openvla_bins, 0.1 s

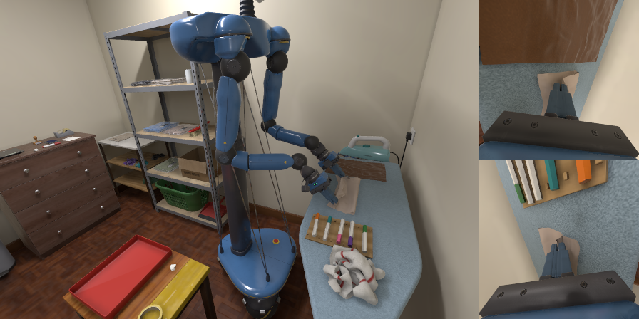R 405 175 917, 67 74 -5, -56 55 62, 2. L 528 78 1107, 67 74 -6, 55 -55 -63, 2. Base. Camera 1476, -8 -91 -41

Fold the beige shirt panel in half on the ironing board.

125 125 129 128 128 128 84 124 126 129 128 128 128 84 128 128 128
